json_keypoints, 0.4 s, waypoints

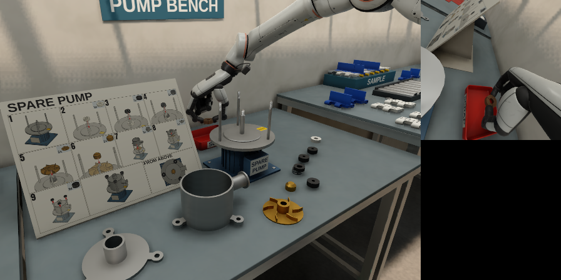R 848 6 73, -1 -1 -100, 72 69 -1, 15, tips 24 42 154, 24 91 156, 9 64 90, -14 60 80, -31 59 72. Base. Camera 215 708 426, 61 -68 -41, -75 -66 -1
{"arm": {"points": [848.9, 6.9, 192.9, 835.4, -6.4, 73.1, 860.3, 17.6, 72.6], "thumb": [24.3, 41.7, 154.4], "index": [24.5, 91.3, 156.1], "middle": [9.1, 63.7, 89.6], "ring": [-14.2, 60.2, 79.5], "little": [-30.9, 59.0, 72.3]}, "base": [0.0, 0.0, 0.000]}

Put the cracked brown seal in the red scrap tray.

{"arm": {"points": [848.8, 5.8, 169.5, 841.3, -2.1, 49.5, 854.2, 13.2, 49.4], "thumb": [26.6, 65.4, 143.1], "index": [29.3, 67.4, 142.8], "middle": [9.1, 63.7, 88.6], "ring": [-14.3, 60.9, 78.8], "little": [-30.2, 58.9, 72.7]}, "base": [0.2, 0.0, 0.000]}
